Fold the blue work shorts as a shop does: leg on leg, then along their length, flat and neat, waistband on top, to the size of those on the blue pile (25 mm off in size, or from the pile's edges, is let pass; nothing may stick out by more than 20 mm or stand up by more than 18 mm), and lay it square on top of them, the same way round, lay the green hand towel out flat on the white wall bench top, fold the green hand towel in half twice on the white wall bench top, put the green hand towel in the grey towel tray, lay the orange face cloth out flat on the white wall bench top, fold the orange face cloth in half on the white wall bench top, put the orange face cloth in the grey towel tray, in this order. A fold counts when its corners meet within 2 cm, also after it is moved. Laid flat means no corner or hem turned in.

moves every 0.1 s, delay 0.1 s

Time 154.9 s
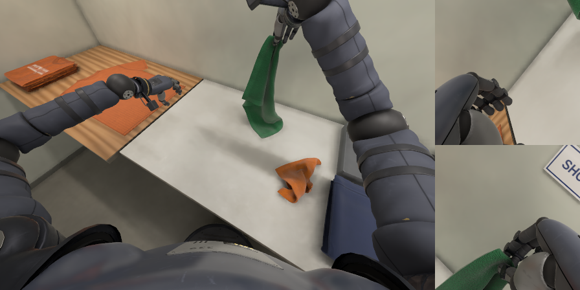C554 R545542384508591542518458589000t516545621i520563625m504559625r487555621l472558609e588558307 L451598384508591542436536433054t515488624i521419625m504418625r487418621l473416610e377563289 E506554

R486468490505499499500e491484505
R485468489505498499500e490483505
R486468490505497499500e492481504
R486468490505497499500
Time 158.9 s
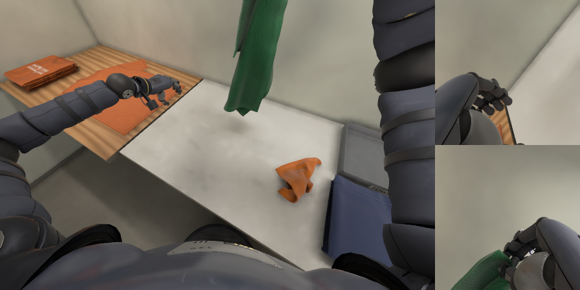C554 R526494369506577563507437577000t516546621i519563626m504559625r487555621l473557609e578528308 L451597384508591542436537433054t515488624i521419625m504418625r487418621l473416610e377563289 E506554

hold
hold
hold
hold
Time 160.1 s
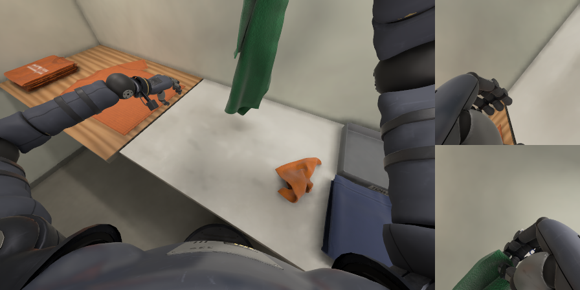C554 R526494369506577563507437577000t516546621i519563626m504559625r487555621l473557609e578528308 L451597384508591542436537433054t515488624i521419625m504418625r487418621l473416610e377563289 E506554

hold
hold
hold
hold
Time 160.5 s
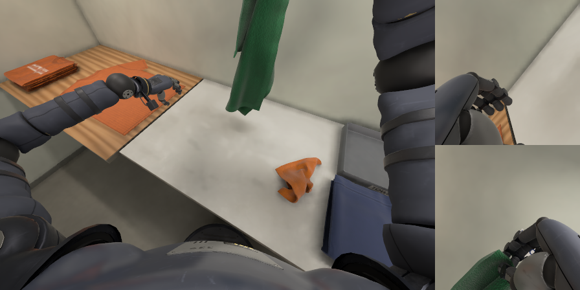C554 R526494369506577563507437577000t516546621i519563626m504559625r487555621l473557609e578528308 L451597384508591542436537433054t515488624i521419625m504418625r487418621l473416610e377563289 E506554

hold
hold
hold
hold
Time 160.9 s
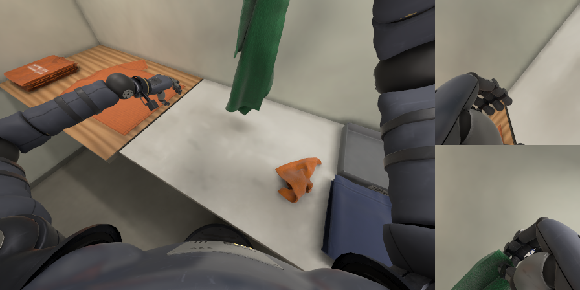C554 R526494369506577563507437577000t516546621i519563626m504559625r487555621l473557609e578528308 L451597384508591542436537433054t515488624i521419625m504418625r487418621l473416610e377563289 E506554

hold
hold
hold
hold
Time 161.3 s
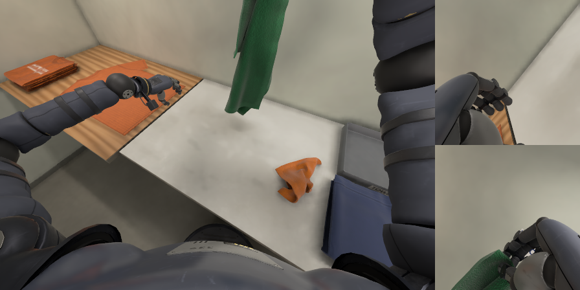C554 R526494369506577563507437577000t516546621i519563626m504559625r487555621l473557609e578528308 L451597384508591542436537433054t515488624i521419625m504418625r487418621l473416610e377563289 E506554

hold
hold
hold
hold
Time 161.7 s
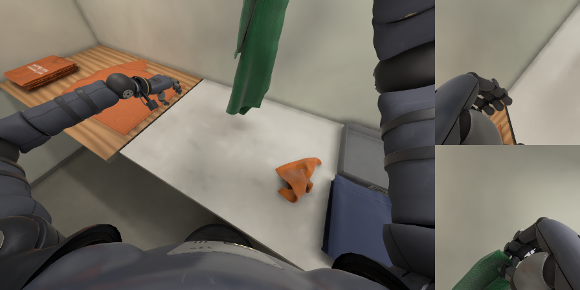C554 R526494369506577563507437577000t516546621i519563626m504559625r487555621l473557609e578528308 L451597384508591542436537433054t515488624i521419625m504418625r487418621l473416610e377563289 E506554

hold
hold
hold
hold
hold
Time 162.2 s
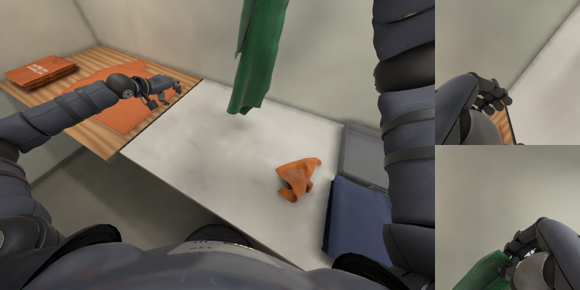C554 R526494369506577563507437577000t516546621i519563626m504559625r487555621l473557609e578528308 L451597384508591542436537433054t515488624i521419625m504418625r487418621l473416610e377563289 E506554

hold
hold
hold
hold
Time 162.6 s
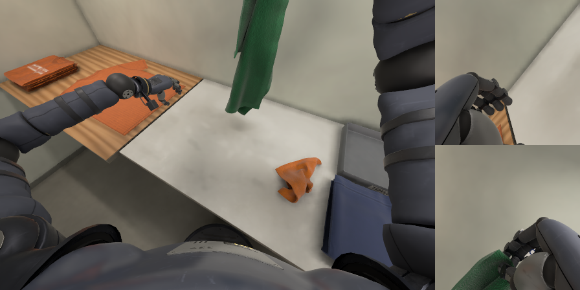C554 R526494369506577563507437577000t516546621i519563626m504559625r487555621l473557609e578528308 L451597384508591542436537433054t515488624i521419625m504418625r487418621l473416610e377563289 E506554

hold
hold
hold
hold
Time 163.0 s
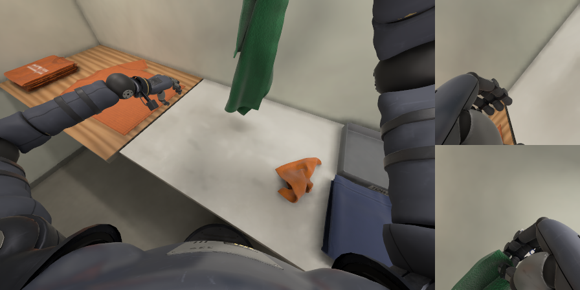C554 R526494369506577563507437577000t516546621i519563626m504559625r487555621l473557609e578528308 L451597384508591542436537433054t515488624i521419625m504418625r487418621l473416610e377563289 E506554

hold
hold
hold
hold
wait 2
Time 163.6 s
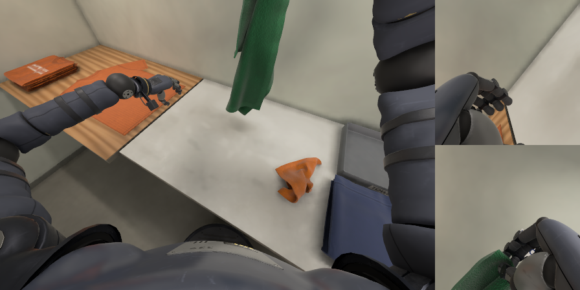C554 R526494369506577563507437577000t516546621i519563626m504559625r487555621l473557609e578528308 L451597384508591542436537433054t515488624i521419625m504418625r487418621l473416610e377563289 E506554

hold
hold
hold
L508493494504505503500
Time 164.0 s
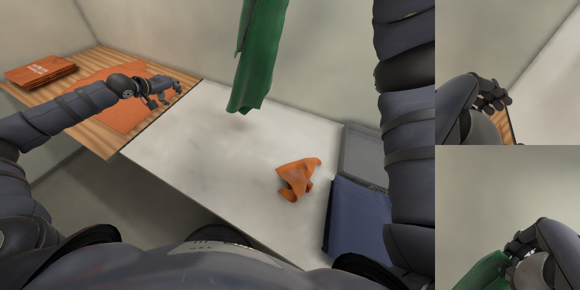C554 R526494369506577563507437577000t516546621i519563626m504559625r487555621l473557609e578528308 L451597384508591542436537433054t515488624i521419625m504418625r487418621l473416610e377563289 E506554

L515485488508509506500t500499500i500501500m500501500r500501500l500501500
L518481485510511507500
L518482486510511506500t500498500
L518483486510511506500t500499500
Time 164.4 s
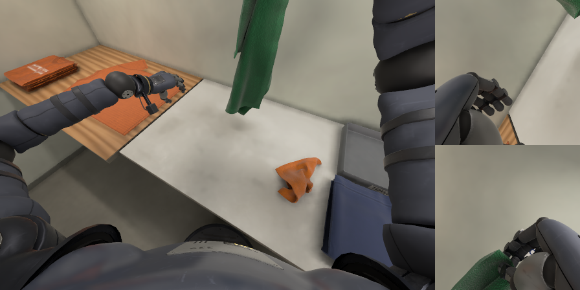C554 R526494369506577563507437577000t516546621i519563626m504559625r487555621l473557609e578528308 L458590379507585552423538448053t515487624i521419625m504419625r487419621l473417610e377561288 E506554

L517483486510511507500t500499500i500501500r500501500l500501500
L517483487510511507500
L517483487510511507500
L518483486510511506500m500501500
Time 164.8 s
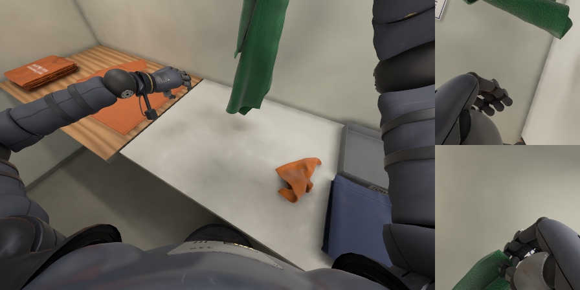C554 R526494369506577563507437577000t516546621i519563626m504559625r487555621l473557609e578528308 L465582374508577564412536467052t515487624i521420625m504419625r487419621l473418610e377560288 E506554

L518483486510511506500r500501500l500501500
L517483486509511507500t500495500i500503500
L517483487509511507500t500499500i500501500r500501500
L517483487510511506500t500495500i500503500m500502500
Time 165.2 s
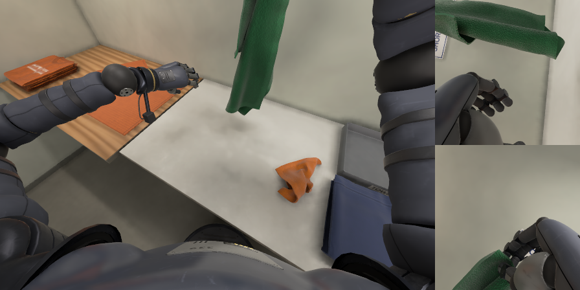C554 R526494369506577563507437577000t516546621i519563626m504559625r487555621l473557609e578528308 L473575368512568572405530487048t515484624i521422625m504420625r487420621l473419610e377557289 E506554

L517483487510511506500t500499500i500501500m500501500r500501500l500501499
L517483486510511507500t500501500i500501500m500501500
L517483487510511507500t500501500m500501500r500501500e504489506
L517483487510511506500t500501500
